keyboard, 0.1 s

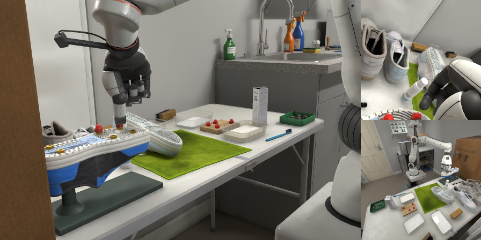R -147 207 812, 1 100 3, -15 -3 99, 9, tips 25 45 155, 25 88 157, 9 62 96, -14 57 85, -31 56 77. Base. Camera 1072, -1 24 97, 100 3 0

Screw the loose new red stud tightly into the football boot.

> a1 q10 middle 0 0 2
